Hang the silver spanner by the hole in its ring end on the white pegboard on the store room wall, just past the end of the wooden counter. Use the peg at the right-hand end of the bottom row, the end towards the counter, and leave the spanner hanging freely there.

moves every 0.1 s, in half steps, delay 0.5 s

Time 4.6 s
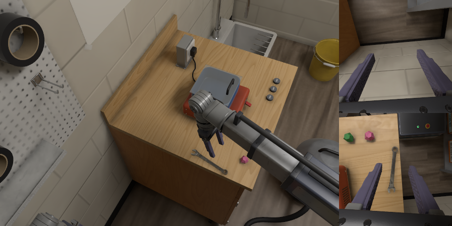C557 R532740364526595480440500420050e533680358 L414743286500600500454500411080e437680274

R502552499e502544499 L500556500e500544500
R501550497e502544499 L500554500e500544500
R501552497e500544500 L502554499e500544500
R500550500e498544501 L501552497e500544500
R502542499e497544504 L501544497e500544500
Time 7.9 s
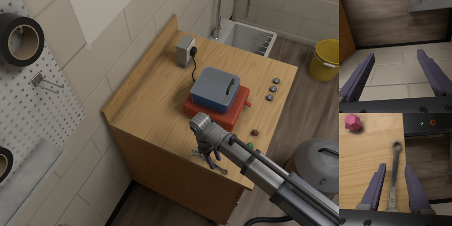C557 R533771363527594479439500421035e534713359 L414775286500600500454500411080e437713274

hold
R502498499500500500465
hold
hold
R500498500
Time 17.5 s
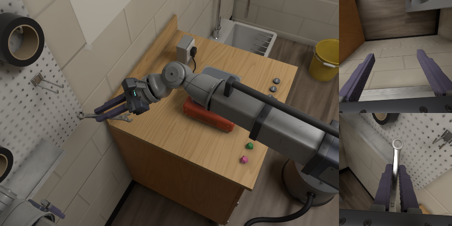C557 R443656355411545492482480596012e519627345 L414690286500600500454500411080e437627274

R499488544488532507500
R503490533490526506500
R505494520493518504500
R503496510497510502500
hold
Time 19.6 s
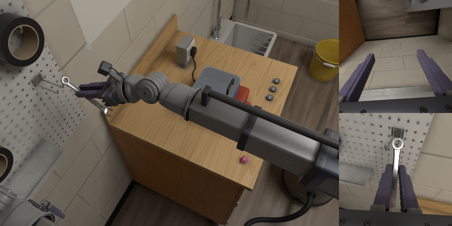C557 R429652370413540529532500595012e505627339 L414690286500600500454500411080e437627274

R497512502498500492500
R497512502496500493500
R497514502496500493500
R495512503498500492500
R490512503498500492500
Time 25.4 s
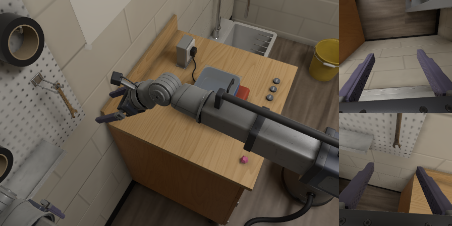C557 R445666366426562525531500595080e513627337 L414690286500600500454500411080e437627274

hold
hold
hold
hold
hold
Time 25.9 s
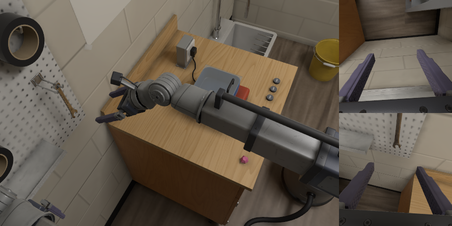C557 R445666366426562525531500595080e513627337 L414690286500600500454500411080e437627274

done
